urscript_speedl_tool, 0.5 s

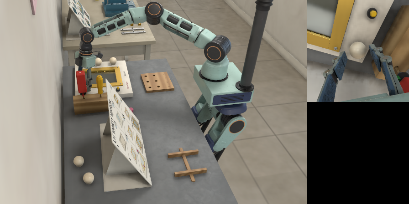R -333 1032 1526, -11 99 -11, 72 0 -69, 59. Base. Camera 1109, 2 59 80, 100 -3 0

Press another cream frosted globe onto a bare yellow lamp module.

speedl(in_tool([-0.020, 0.001, -0.140, 0.00, 0.00, -0.02]), a=5)
rq_move(146)
set_base([0.000, 0.000, 0.000])
